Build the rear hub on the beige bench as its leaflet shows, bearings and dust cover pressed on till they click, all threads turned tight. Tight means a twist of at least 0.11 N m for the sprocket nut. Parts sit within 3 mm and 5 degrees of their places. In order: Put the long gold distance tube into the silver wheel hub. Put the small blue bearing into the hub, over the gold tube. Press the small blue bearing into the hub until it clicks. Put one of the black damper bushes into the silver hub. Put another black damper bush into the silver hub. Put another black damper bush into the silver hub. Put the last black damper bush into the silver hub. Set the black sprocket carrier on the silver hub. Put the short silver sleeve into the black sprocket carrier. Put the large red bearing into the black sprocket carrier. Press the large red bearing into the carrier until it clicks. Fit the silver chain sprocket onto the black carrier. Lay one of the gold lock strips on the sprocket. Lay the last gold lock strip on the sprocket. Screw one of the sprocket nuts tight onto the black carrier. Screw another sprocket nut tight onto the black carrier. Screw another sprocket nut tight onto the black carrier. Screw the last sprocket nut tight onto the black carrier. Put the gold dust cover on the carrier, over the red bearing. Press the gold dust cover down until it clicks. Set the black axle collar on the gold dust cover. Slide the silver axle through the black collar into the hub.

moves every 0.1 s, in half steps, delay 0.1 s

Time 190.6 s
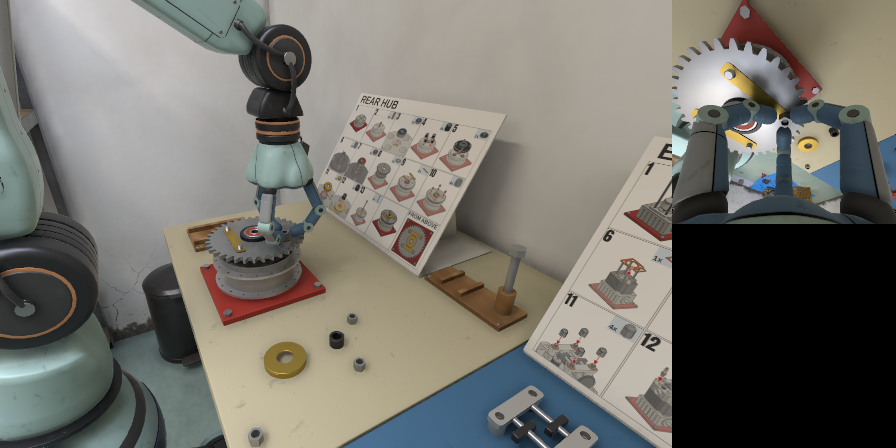C525 R480563374500600500585500447018t500483632i515508632m486508632e414462334

R500500500500386500500
R500500500502386501500
R500500500502384501500
R500500500500384500500
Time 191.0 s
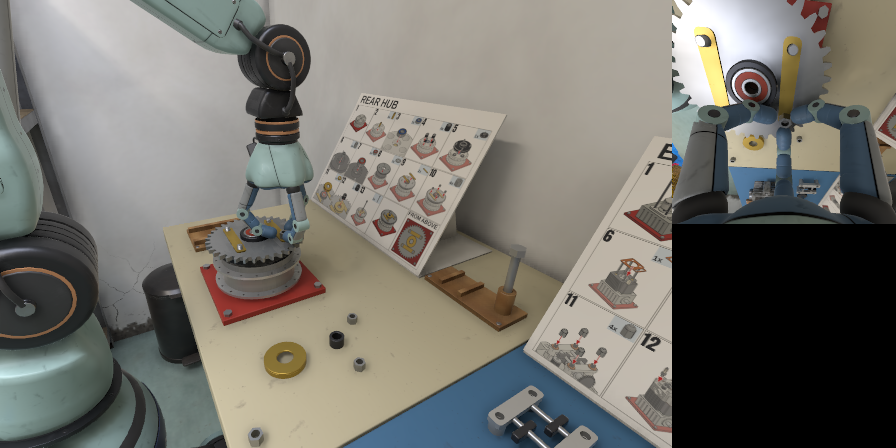C525 R480563374500600500595500530018t500483632i515508633m486508632e414462334

R500500500500386500500m499500500
R500500500500386500500
R500500500500384500500
R500500500500382500500
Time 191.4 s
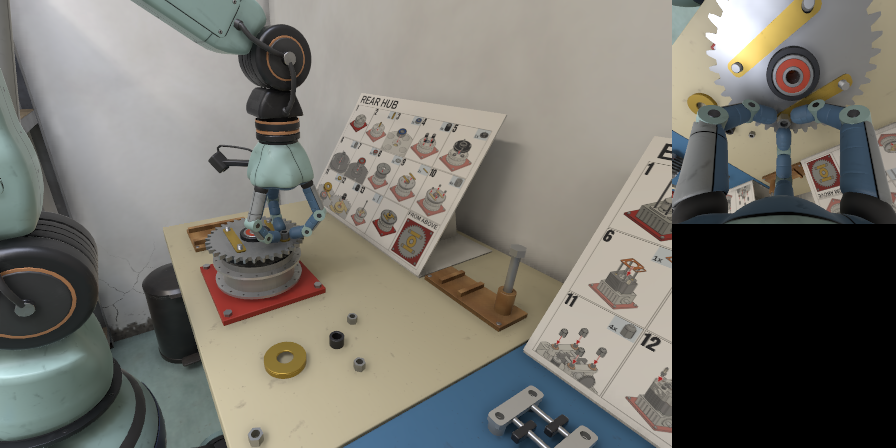C525 R480563374500600500540500592019t500483632i515508633m485508632e414462334

R500500500500382500500
R500500500500386500500
R500500500500386500500
R500500500500386500500
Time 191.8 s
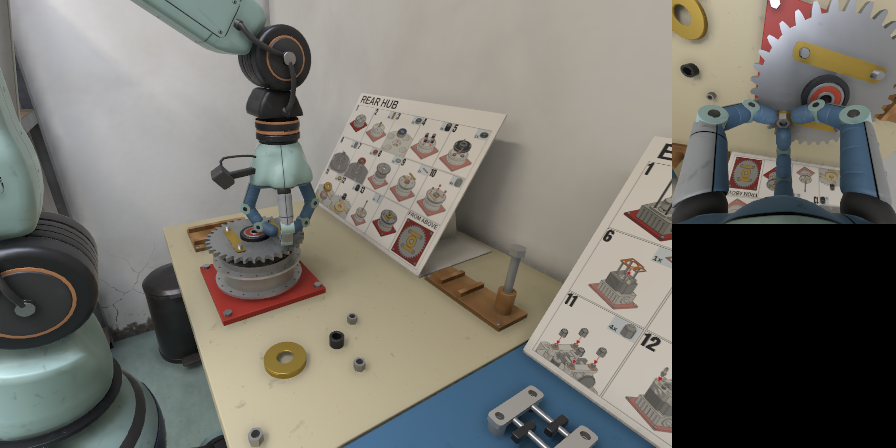C525 R480563374500600500454500589019t500483632i515508633m485508632e414462334

R500500500500390500500
R500500500500404500500
R500500500500428500500
R500500500500462500500
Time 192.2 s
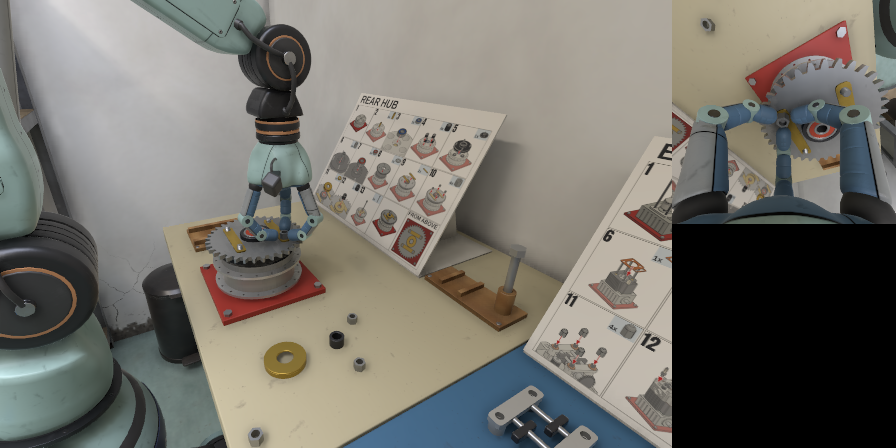C525 R480563374500600500406500533019t500483632i515508633m485508632e414462334

hold
hold
hold
R500500500500504500500t500505500i496498500m504498500
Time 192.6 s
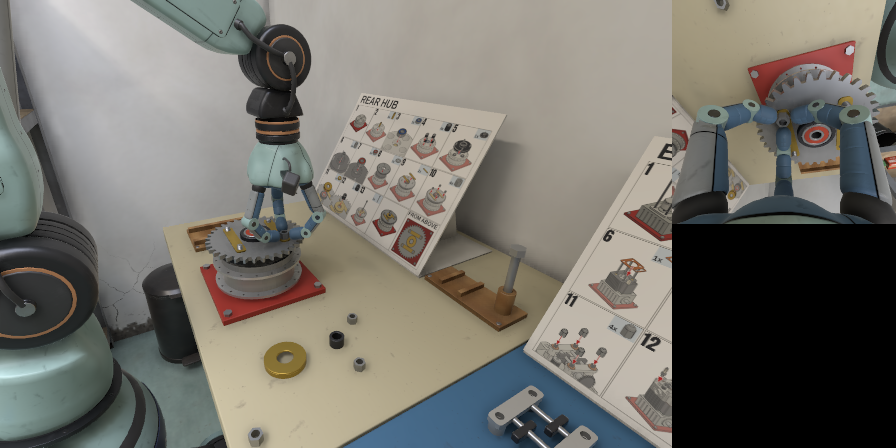C525 R480563374500600500403500523019t500483632i515508633m485508632e414462334

R500500500500508500500
R500500500500518500500t500505500i496498500m504498500
R500500500500528500500t500499500i496497500m504498500
R500500500500548500500i498499500m502499500
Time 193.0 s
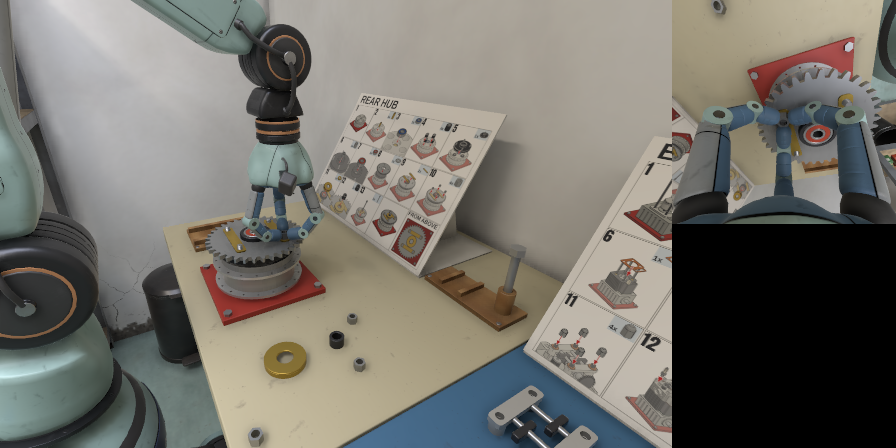C525 R481563374500600500405500532011t500486633i512507633m488507633e414462334

R500500500500570500500t500506496i492496494m508496495
R500500500500590500500t500514491i484492486m515491487
R500500500500604500500t500518487i479489480m520488480
R500500500500608500500t500516488
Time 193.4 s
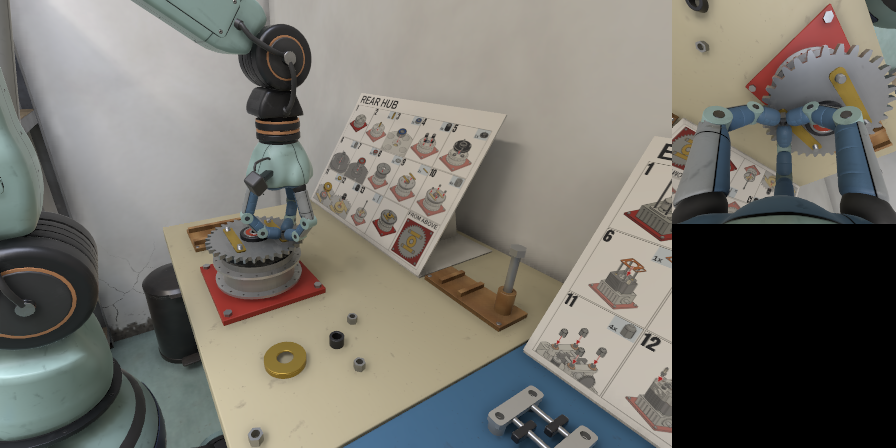C525 R480563374500600500438500578008t500488632i509506632m489506632e414462334

R500500500500610500500t500515489i481488482
R500500500500608500500
R500500500500608500500
R500500500500610500500
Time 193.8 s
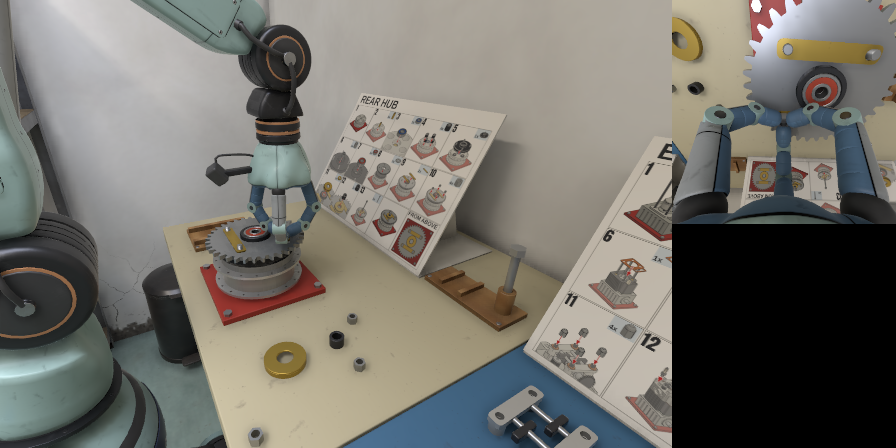C525 R480563375500600500515500599008t500488632i509506632m489506632e414462334

R500500500500608500500
R498500499500610500500
R498500499500612500500
R498498499500612500500
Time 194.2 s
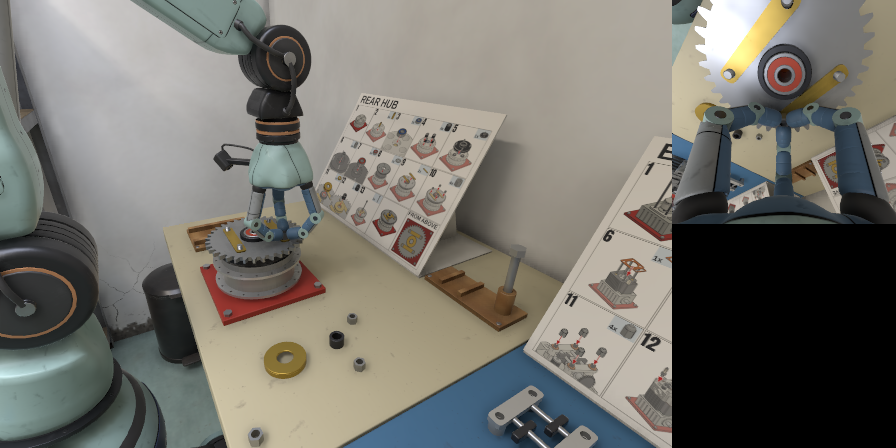C525 R481563375501600500583499556008t500488632i509507632m489506632e414462334

R498498499500610500500
R498500499500608500500
R498500499500610500500i482487481m521488479
R498498499500608500500
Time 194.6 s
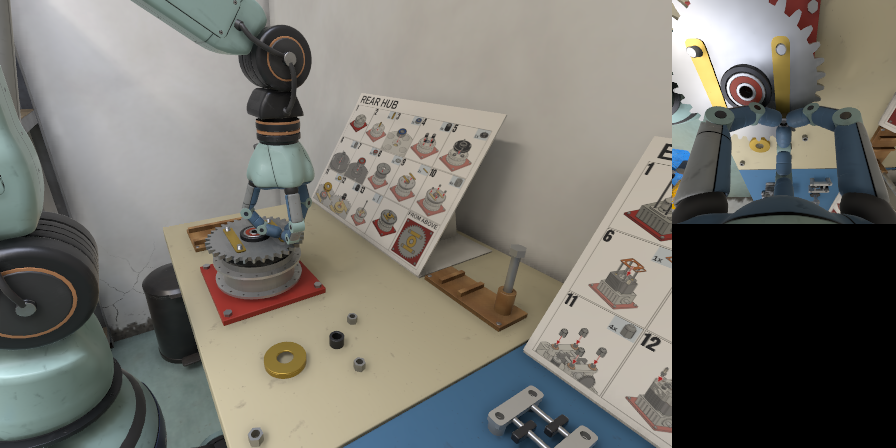C525 R481563375500600500597500477008t500488632i509507632m489506632e415462334

R498498499500608500500
R497498500500602500500
R497498500500590500500
R497498500500576500500
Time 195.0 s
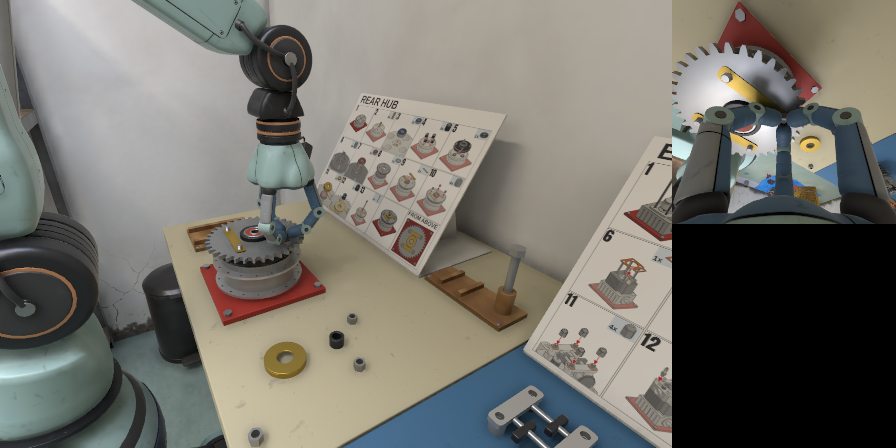C525 R481563375500600500554500416008t500488632i509507632m489506632e415462334

R497498500500562500500
R497498500500558500500
R497498500500556500500
R497498500500556500500
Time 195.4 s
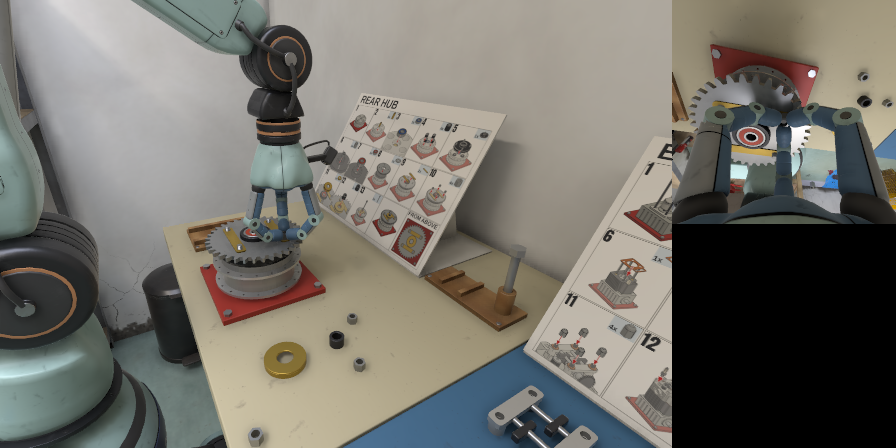C525 R481563374500600500509500400008t500488632i509507632m489506632e414462334

R497498500500556500500
R497498500500556500500
R497498500500554500500
R497498500500554500500
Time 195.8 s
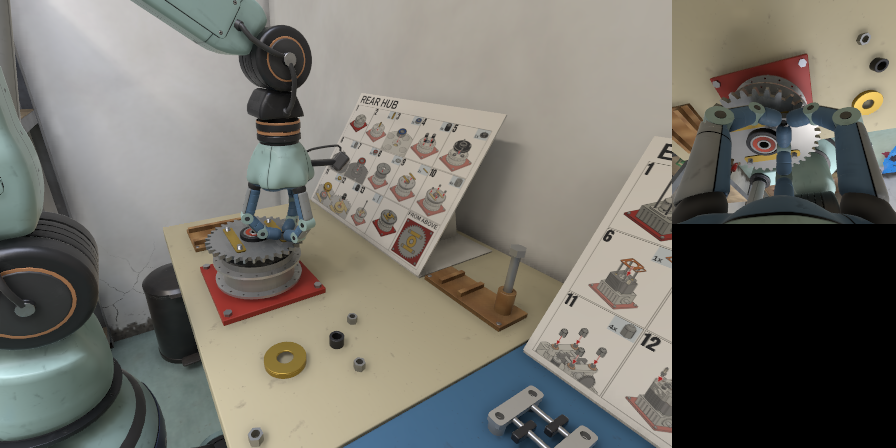C525 R481563374501600500468501405008t500488632i509506632m489506632e414462334

R497498500499556502500
R499498502499558502500
R499498502500554500500
R499498502500532500500
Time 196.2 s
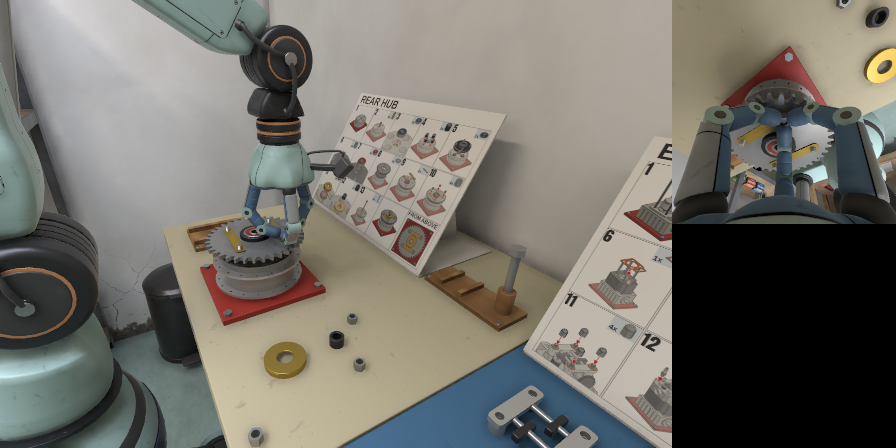C525 R481563374500600500432500426008t500488632i511506632m490507632e414462334

R499498502500512500500
hold
hold
Rt500511492i483490486m515489485
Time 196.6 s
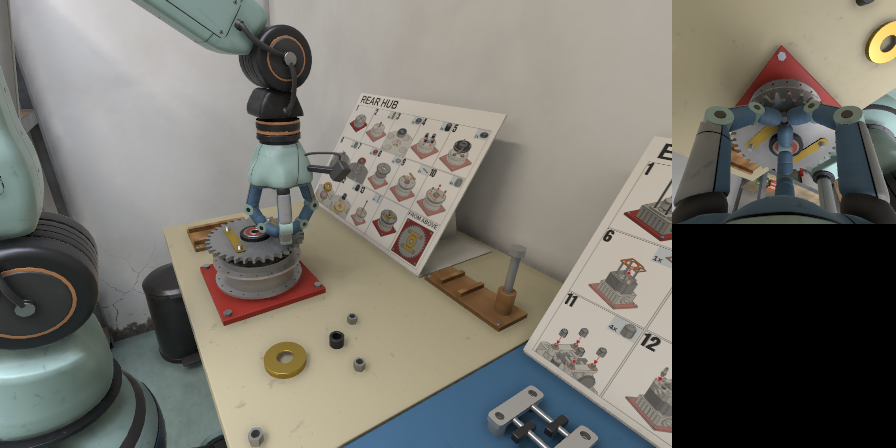C525 R481563375500600500426500433009t500488632i512506632m491507632e415462334

Rt500504498i494496496m506496496
R500500500t500499500i501500500m499501500
Rt500497500i503502500m497502500
Rt500495500i504503500m495503500
Rt500494500i504503500m494502500
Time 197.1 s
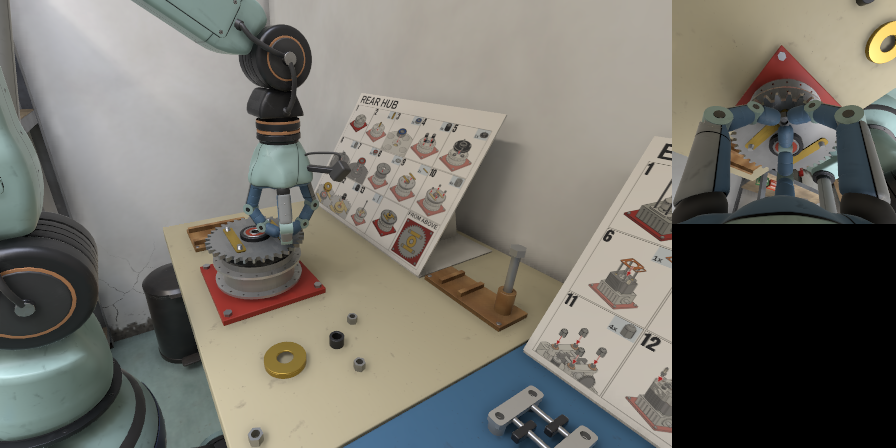C525 R481563375500600500426500433013t500486633i514507633m489509632e414462334

Rt500496500i502502500m496501500
Rt500499500m498500500
hold
hold
R500486500t500498500i502501500m497500501
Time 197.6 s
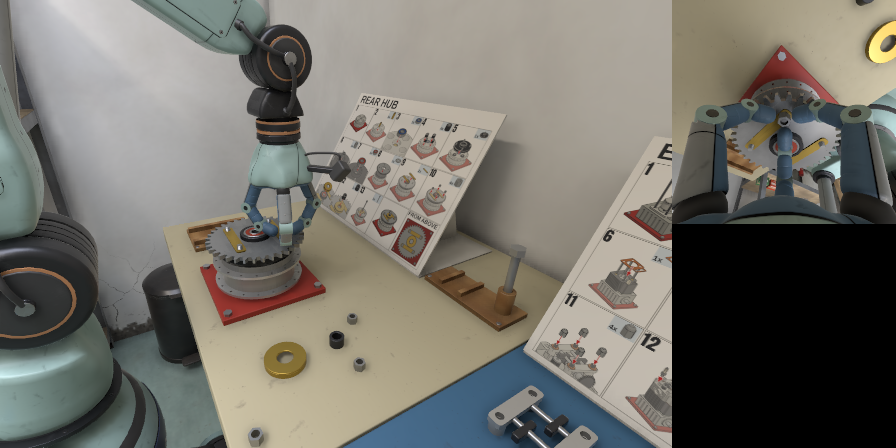C525 R481563375500600500425500433021t500481633i516509633m485510632e415462334

R501472498500494500500
R509468492500460500500
R517474486500424500500
R523488483500406500500
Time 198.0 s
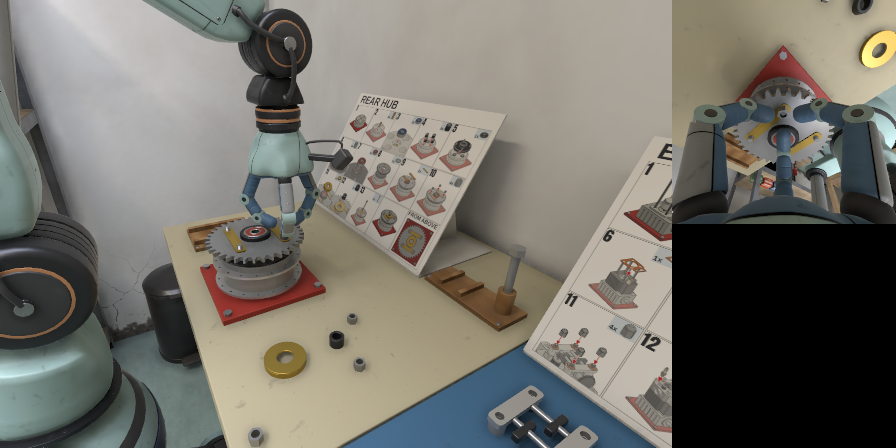C525 R482558373500600500441500420025t500480633i518510633m482510633e412462334

R528498480500402500500
R527506478500400500500
R526508480500400500500
R524510481500398500500
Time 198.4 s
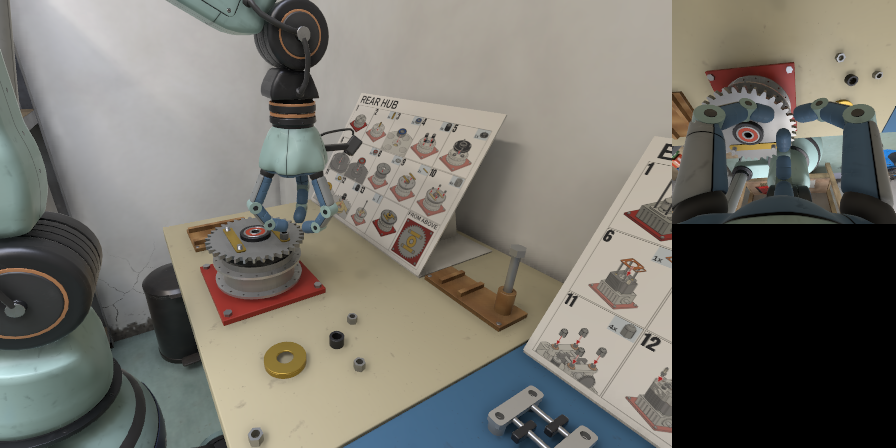C525 R487558369500600500510500401025t500479633i518510633m482510633e415462337

R523510483500402500500
R523510483500402500500
R521512481500400500500
R521512481501400498500
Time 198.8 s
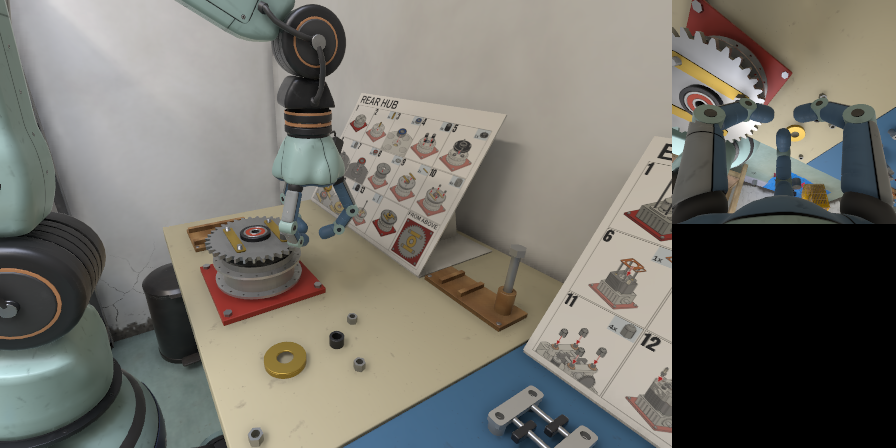C525 R492560365500600500575500434025t500479633i518510633m482510633e418462340

R522512484501402498500
R522512484500400500500
R520512483500400500500
R520514483500402500500
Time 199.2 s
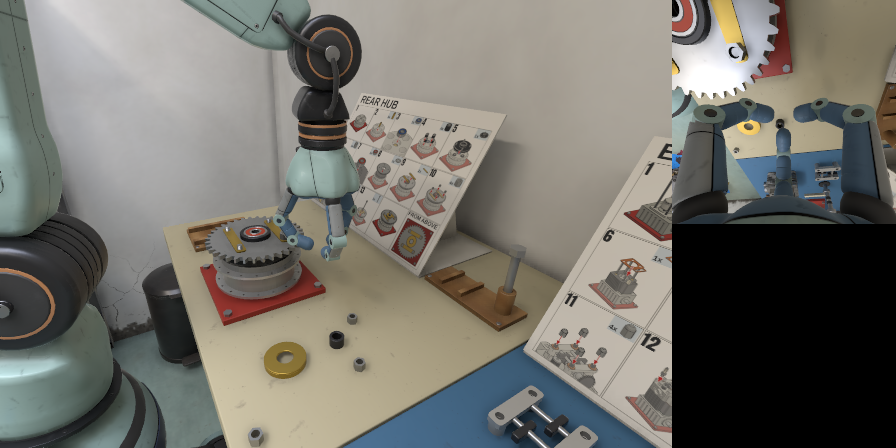C525 R497562361500600500600500502025t500479633i518510633m482510633e422462343

R523514483498400499500
R523516483498400499500
R520518483500400500500
R520520483500400500500
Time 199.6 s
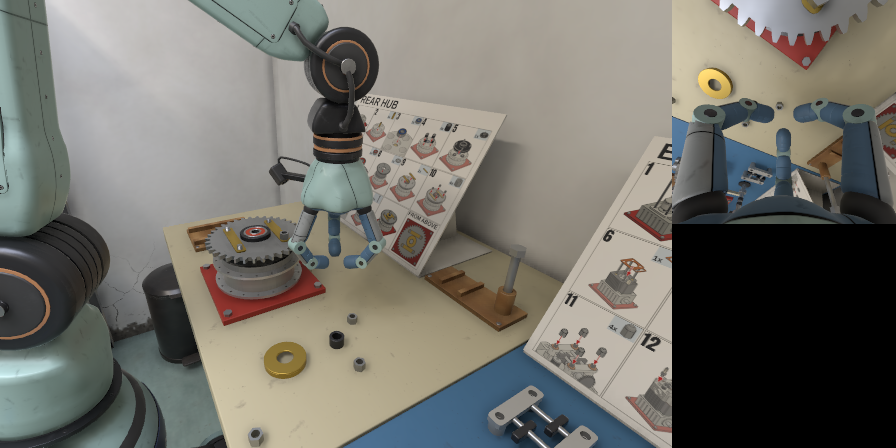C525 R502566358500600500572500570025t500479633i518510633m482510633e427463344

R522524484500400500500
R520530486500400500500
R517532486500408500500
R512528489500442500500
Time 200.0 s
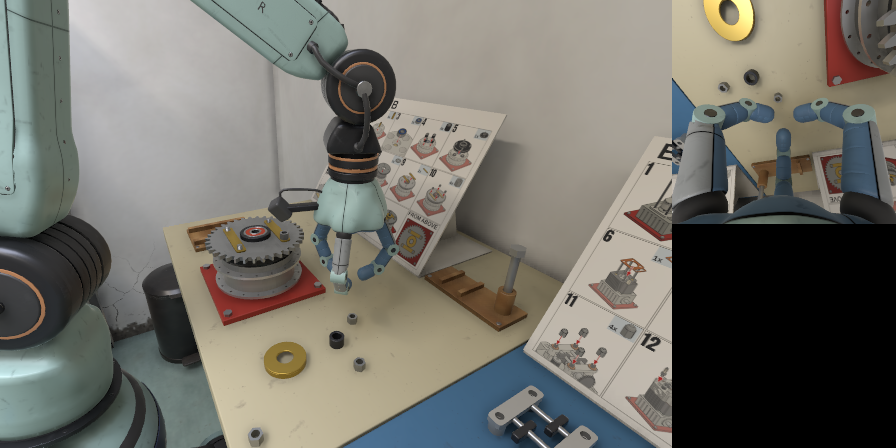C525 R506571354500600500506500600025t500479633i518510633m482510633e434464346

R505522494
R500512497
R500504500
hold
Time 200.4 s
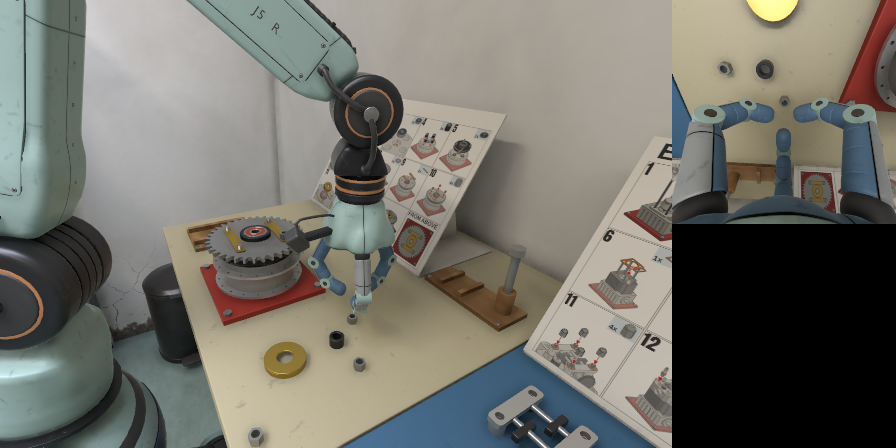C525 R507575353500600500489500599025t500479633i518510633m482510633e436465346

hold
R497512500
R496526499
R497538497
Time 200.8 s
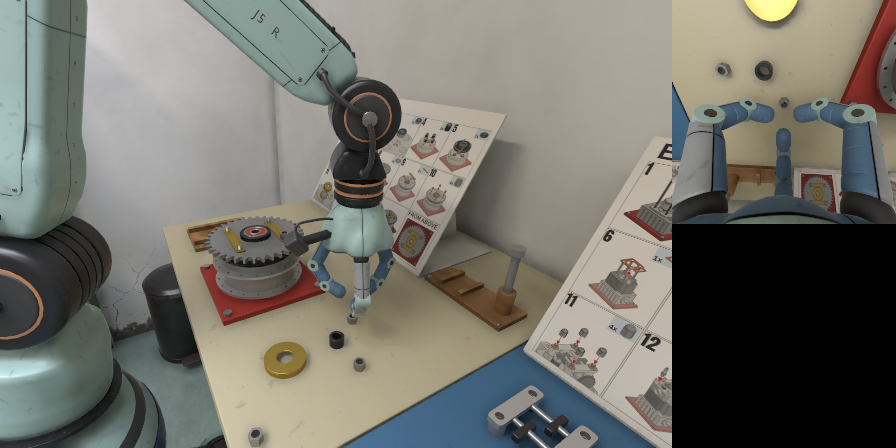C525 R507578353500600500490500599025t500479633i518510633m482510633e437465346

R498546499
R500538500
R500524500
hold
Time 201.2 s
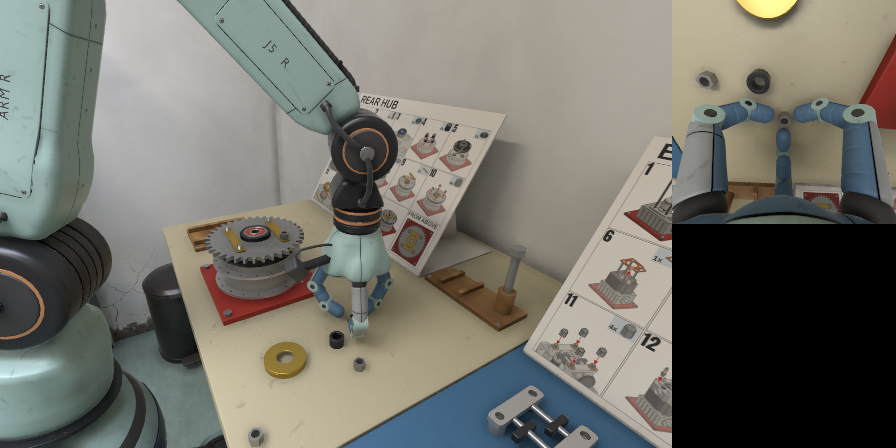C525 R507585353500600500490500599025t500479633i518510633m482510633e441466347

R500502500
Rm500501500
hold
Rt500506500i495498500m505498500
Rt500505500
Rt500505500i495498500
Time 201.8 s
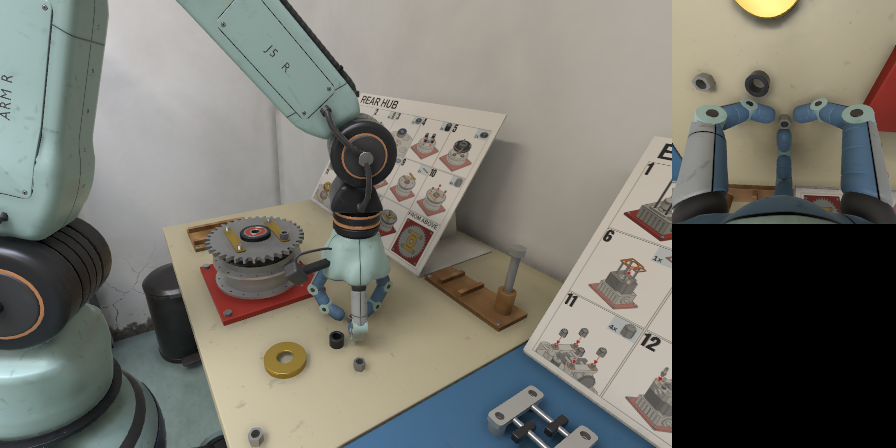C525 R507586353500600500490500599018t500483633i515509633m485509633e442466347

Rt500504500i495497500m504497500
Rt500504500i495497500m504497500
Rt500504500i495497500m504497500
R500502500t500500499i499499499m502499499
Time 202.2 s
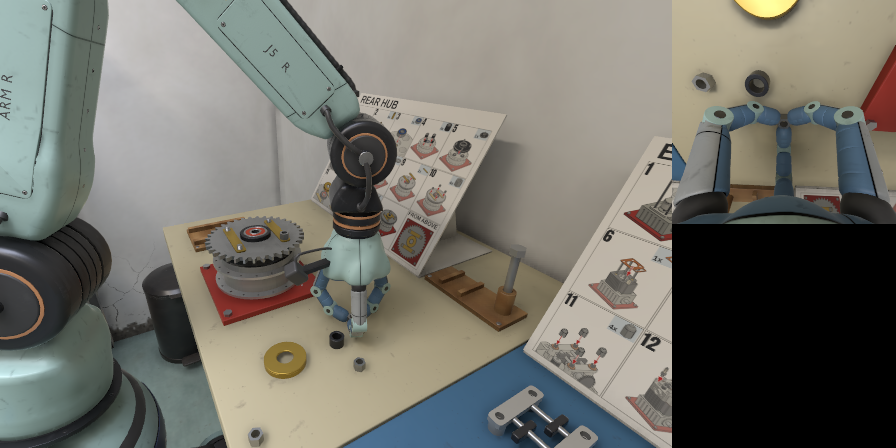C525 R507586353500600500490500599010t500487633i511506634m488506634e442466347

Rt500502497i496498496m504498496
Rt500503496i495497495m506497495
Rm505498496
Rt500503498
Rt500503499
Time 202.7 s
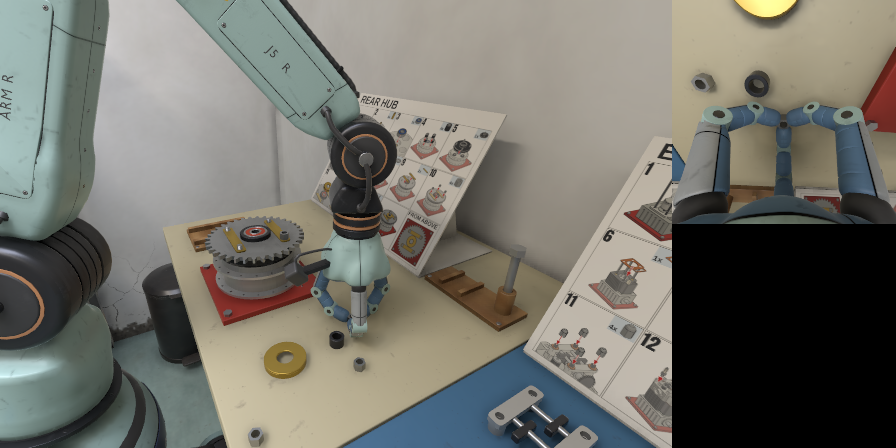C525 R507586353500600500490500599009t500487631i510506632m489506632e442466347

hold
R500498500
R500486500
R499468502501494498500
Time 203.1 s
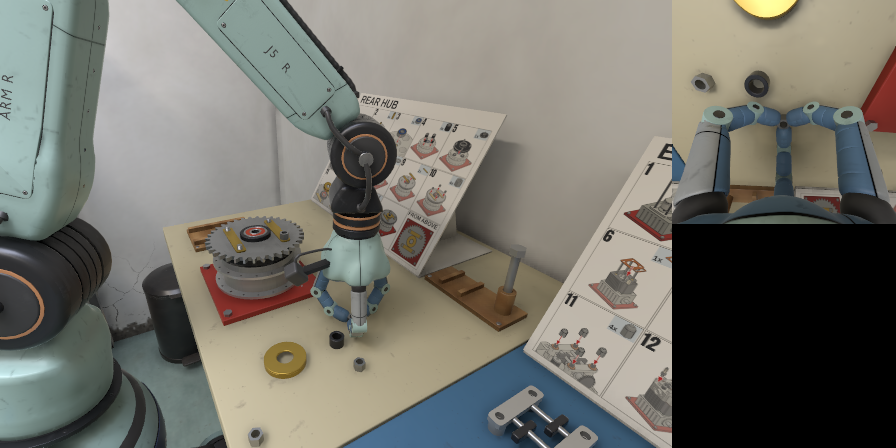C525 R507586353500600500490500599009t500487632i510506632m489506632e442466347

R495440503501470498500
R486416507500442500500
R471408515499420502500
R458414524499408502500
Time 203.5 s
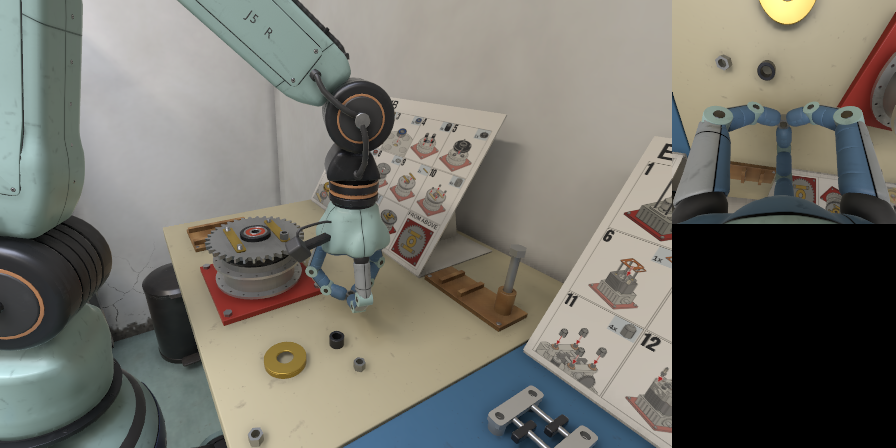C525 R505571354501600500460500592009t500487632i510506632m489506632e429463345

R443430532502404501500
R429448539502402501500
R421470542500402503500
R418484545500400503500
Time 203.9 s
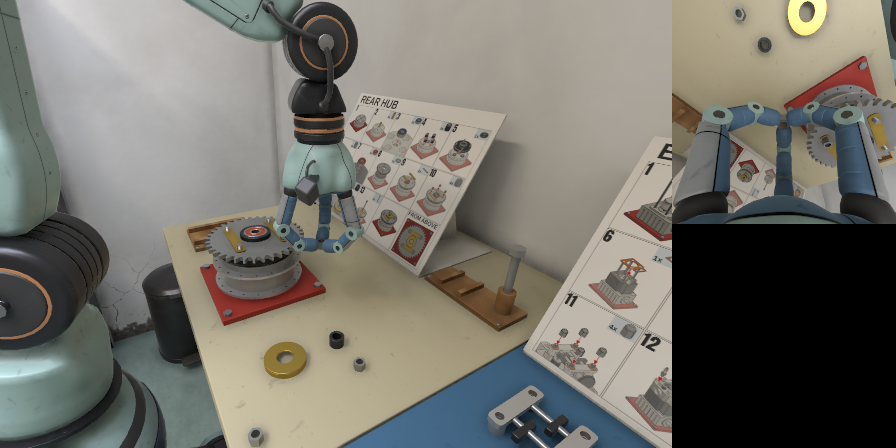C525 R491558361501600500409501542009t500487632i510506632m489506632e412462338

R416494549502400501500i496498497m504497497
R413500549502404501500
R410504549500408503500
R411508547500414503500
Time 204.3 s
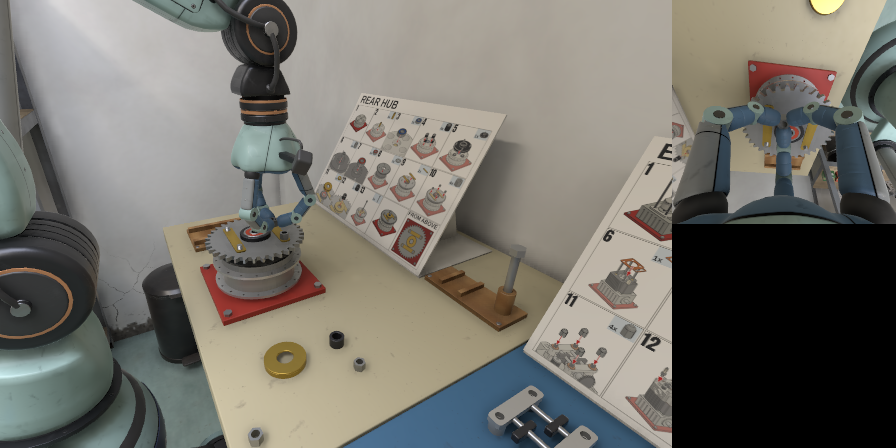C525 R473556372501600500405501470009t500487632i510506632m489506632e405463324

R426512539502436501500
R441514531502458501500
R462514523500480503500
R480514511
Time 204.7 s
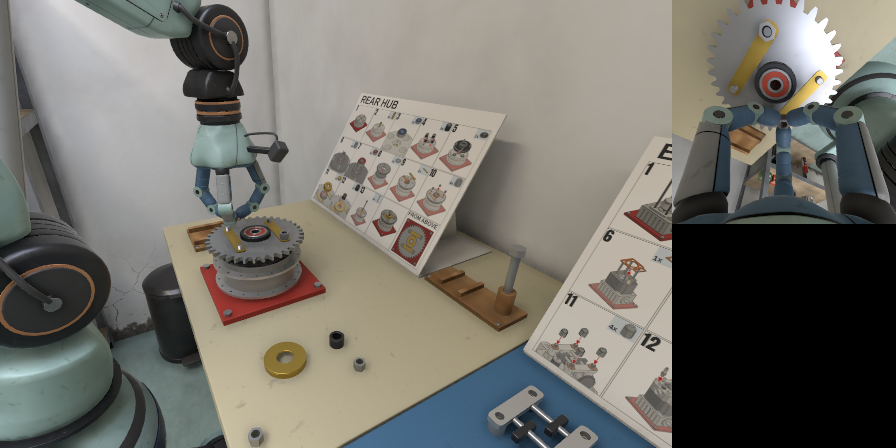C525 R458559379501600499425501433009t500487632i510506632m489506632e410464315

R492510506
R497504503
R499500502502500501500
hold
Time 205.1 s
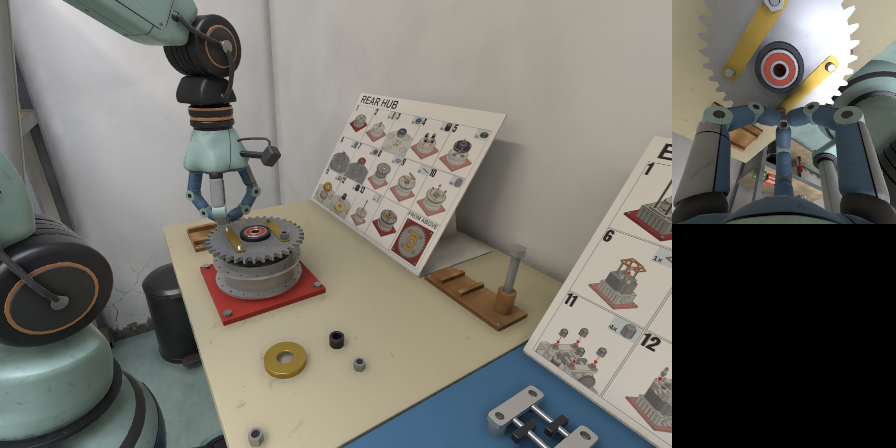C525 R456560381500600499426500433009t500487632i510506632m489506632e411464315

R500500500
hold
hold
R500502500500498500500
R502506501500492500500
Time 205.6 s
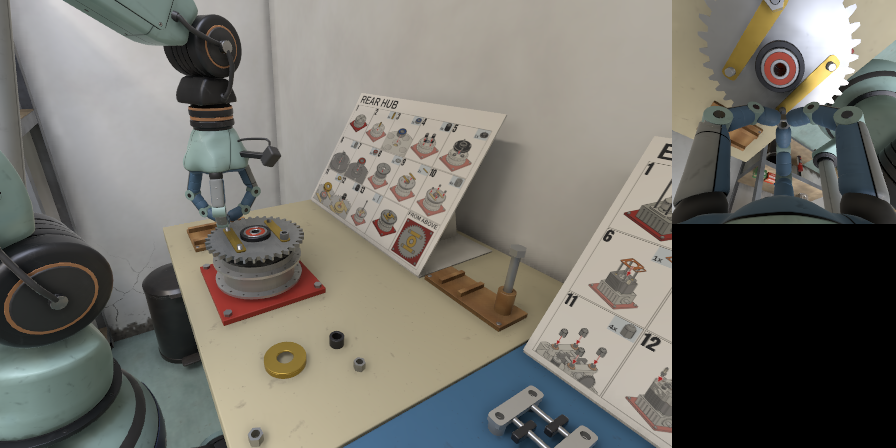C525 R456560381500600500426500432009t500487632i510506632m489506632e411464315

R503508500500492500500
R503510500
R500510500
R500508500
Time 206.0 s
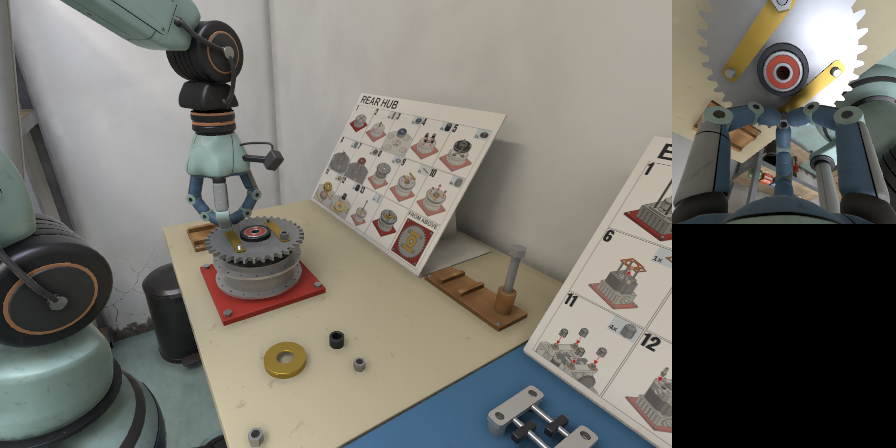C525 R457562381500600500429500430009t500487632i510506632m489506632e411464316

R500508500
R500508500
R500500500
hold
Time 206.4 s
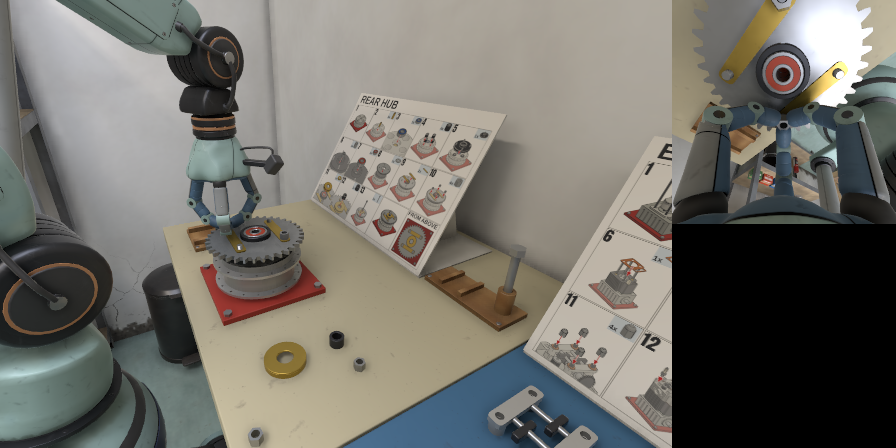C525 R457563381500600500429500430009t500487632i510506631m489506631e412464317

hold
Rt500503498i496497498m504498498
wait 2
R500500500500504500500
R500500500500522500500
R500500500500546500500
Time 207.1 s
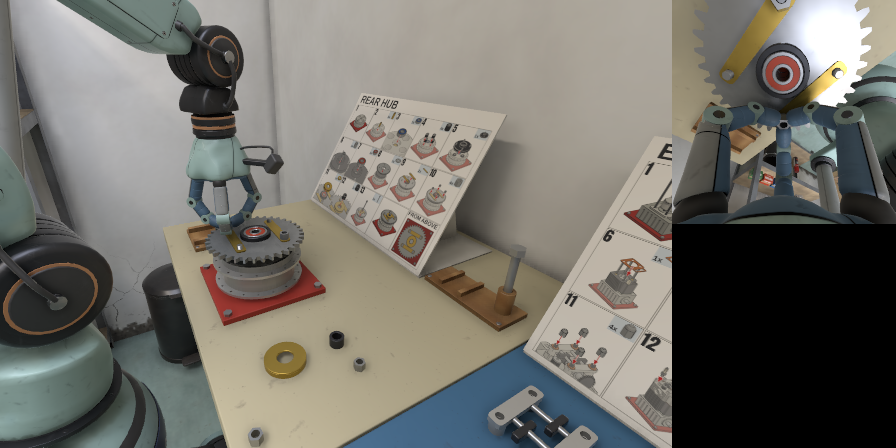C525 R457563381500600500426500432009t500487632i511506632m489506632e412464317

R500500500500578500500
R500502500498600499500
R500502500498608499500
R500500500500612500500
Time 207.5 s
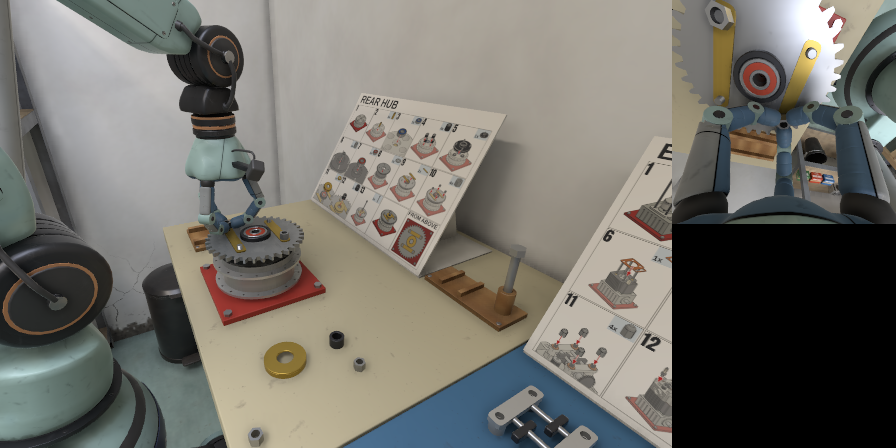C525 R457563381500600500401500488009t500487632i511505632m489506632e412464317

R500500500500610500500
R500502500500612500500
R500502500498612499500
R500500500498612499500
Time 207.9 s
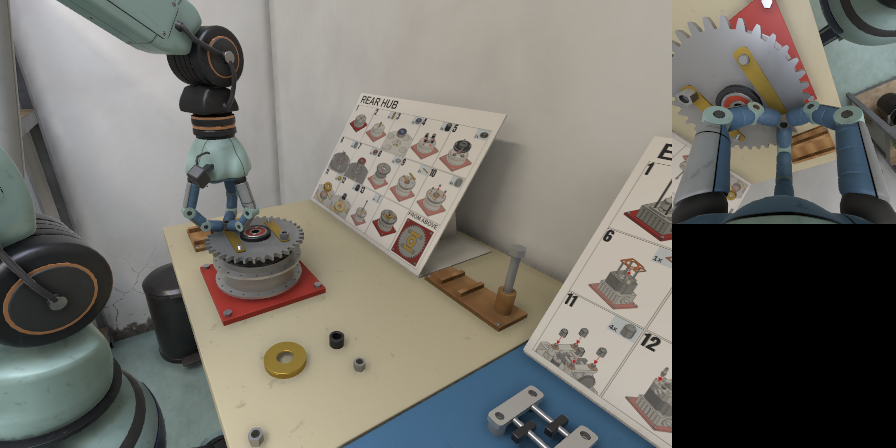C525 R457563381500600500424500565009t500487632i511505632m489506632e412464317

R500500500500612500500
R498500499501614498500
R498502499500614500500
R500502500500612500500
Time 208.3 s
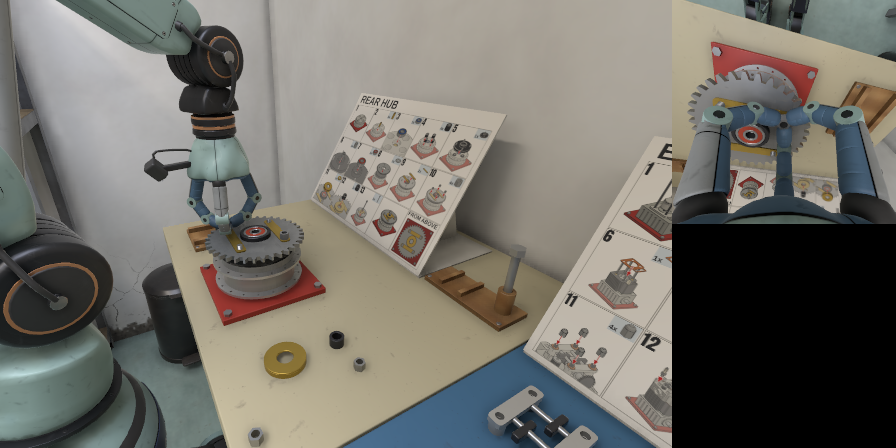C525 R457563381501600500498500600009t500487632i511505632m489507632e412464317

R500500500500612500500
R498500499500612500500
R498502499500612500500i495499498m503496498
R500502500500612500500
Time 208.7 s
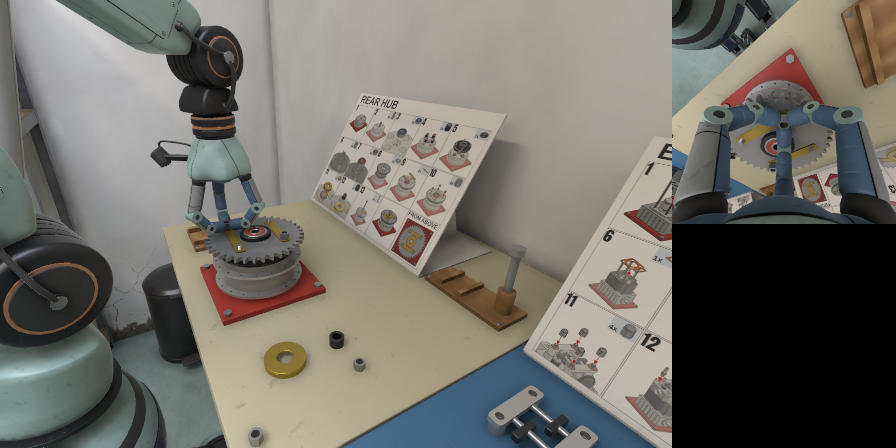C525 R457563381500600500573500568009t500487631i511506632m489507632e412464317

R500500500500610500500
R498500499498610499500
R498502499498612499500
R498502499500612500500
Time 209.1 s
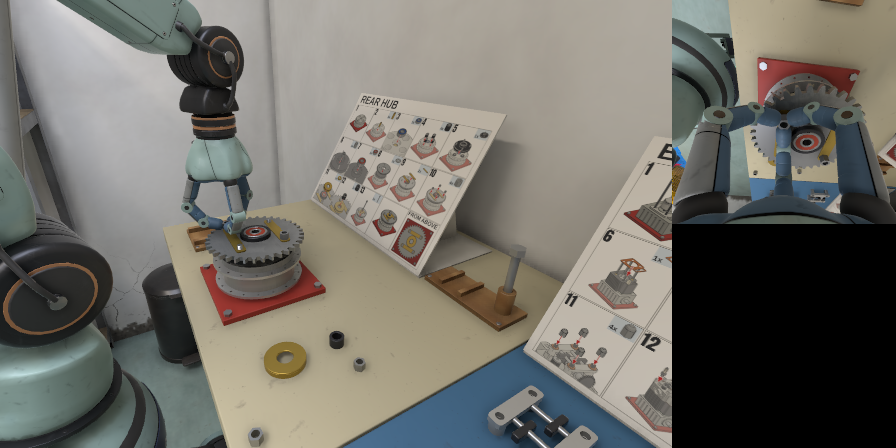C525 R457563381500600499600500491009t500487631i511506632m489506632e412464317

R498500499501612498500
R500500500501612498500
R498502499500612500500
R498502499500610500500
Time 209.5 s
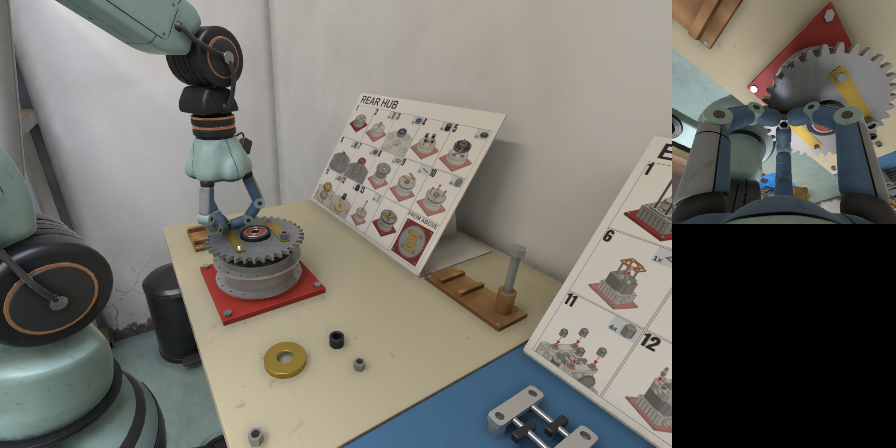C525 R457563381500600500560500420009t500487631i511506632m489506632e411464317

R500502500498612499500
R500500500498608499500
R500500500500592500500
R499500502500570500500
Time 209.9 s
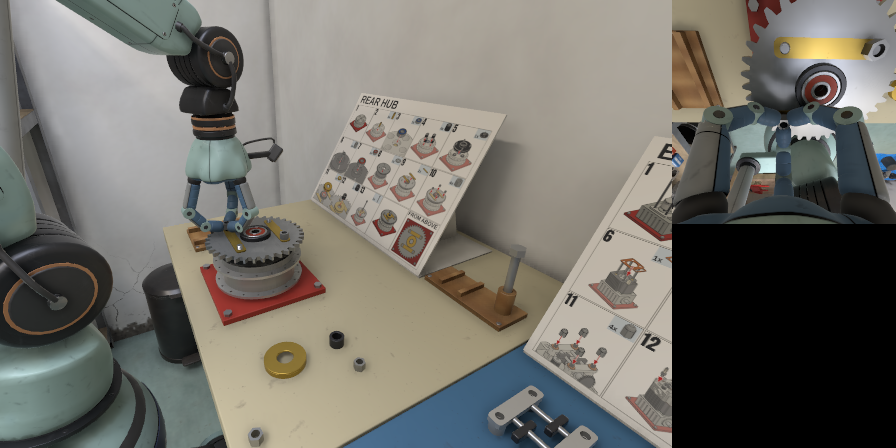C525 R457563381500600500483500401009t500487632i510506632m489506632e412464317

R499498502500540500500
R500496500500514500500i495497497m504497497
hold
hold
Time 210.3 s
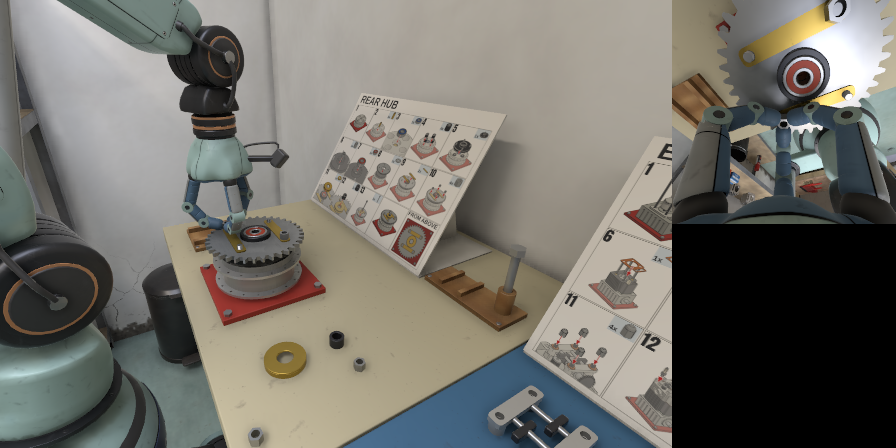C525 R457563381500600500459500409009t500487632i511506633m489506632e412464317

hold
R500498500500492500500t500501499i497499498m502499498
R500498500500482500500t500501500i500500501m501500500
R499498502500464500500t500498500i502501500m498501500
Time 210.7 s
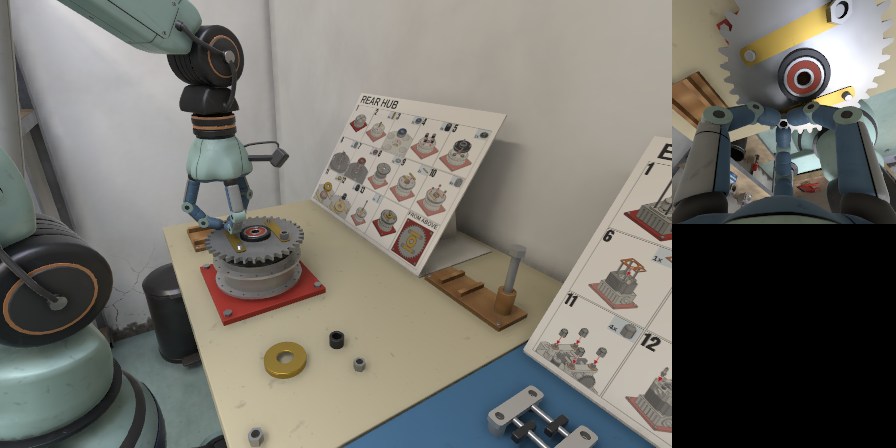C525 R457563381500600500465500406010t500487632i511506633m488506632e412464317

R499498502500442500500t500496500i504502500m497502500
R500498500500414500500i503501499
R500500500500396500500t500498500
R500500500502388501500i501501500m499501500
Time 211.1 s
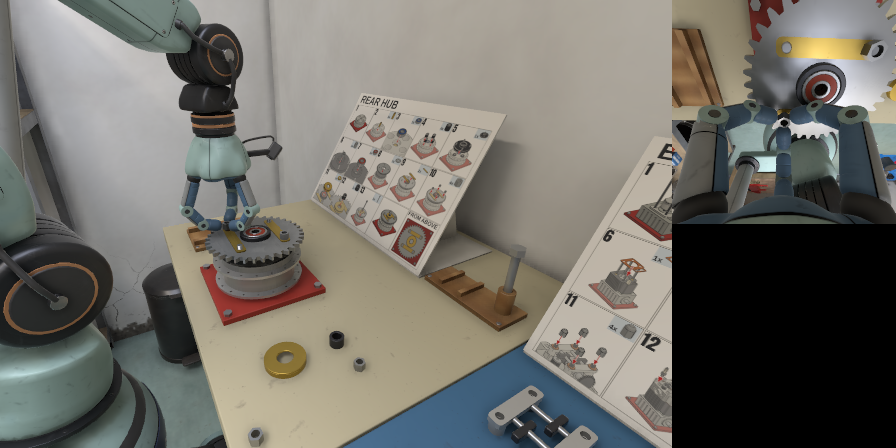C525 R457563381500600500523499403017t500483632i514508633m486508632e412464316

R500500500502386501500i501501500
R500500500500384500500
R500502500500386500500
R500502500500384500500
